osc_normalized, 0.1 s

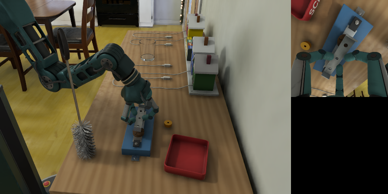R 462 -246 59, 0 0 -100, -95 31 0, 29, tips 0 -25 137, 19 11 135, -18 11 135. Base. Camera 359 -867 584, 17 81 -57, 98 -22 -1

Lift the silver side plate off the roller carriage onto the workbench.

[-0.036, 0.026, 0.031, 0.000, 0.000, 0.000, 0.81, 0.000, 0.000, 0.000, 0.000, 0.000, 0.000, 0.000, 0.000, 0.000, 0.000, 0.000, 0.000]
